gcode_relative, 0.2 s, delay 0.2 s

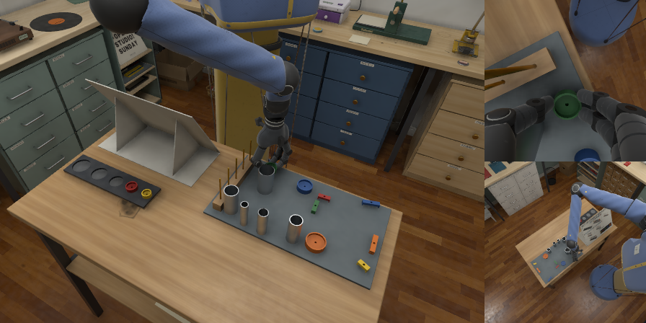R 556 -130 39, 0 0 -100, -28 96 0, 35, tips 0 -28 176, 15 27 178, -15 31 178. Base. Camera 1317 -474 853, -68 22 -70, 28 96 3

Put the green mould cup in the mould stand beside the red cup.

G91 G1 X0.0 Y-2.2 Z38.7 A0.1 B-0.1 C0.3 S20.0
M100 (thumb) 0.0 2.4 -0.9
M100 (index) 0.0 -0.9 -0.3
M100 (middle) 0.0 -1.1 -0.1
